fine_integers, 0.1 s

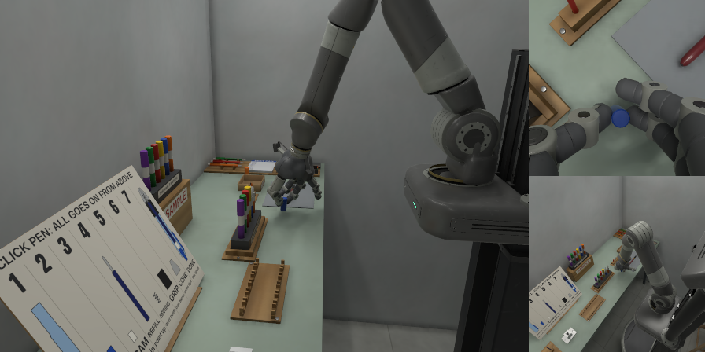R 486 -206 56, 26 -27 -93, -71 -70 0, 12, tips 0 -16 174, 30 8 174, 0 19 178, -30 115 164. Base. Camera 365 950 522, 15 -94 -32, -99 -15 -1
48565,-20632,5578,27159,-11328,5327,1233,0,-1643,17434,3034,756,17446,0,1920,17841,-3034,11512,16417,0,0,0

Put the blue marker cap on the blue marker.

49079,-19927,9696,27808,-9869,5517,0,0,-1048,17187,3034,864,17549,0,766,17439,-3034,10707,16923,2,-1,-3
